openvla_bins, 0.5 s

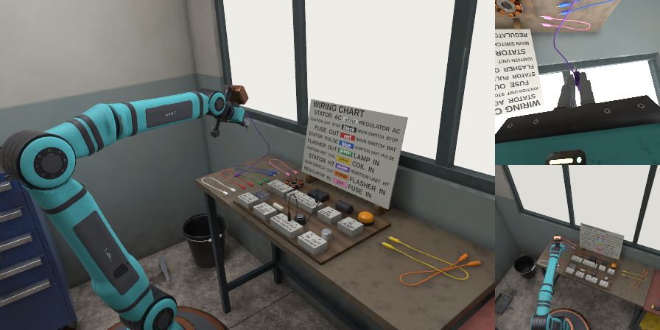R -11 -159 1347, 51 22 83, -82 -15 55, 10. Base. Camera 658, -10 -92 -39

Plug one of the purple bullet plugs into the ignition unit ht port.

195 188 96 128 128 128 0 128 128 128
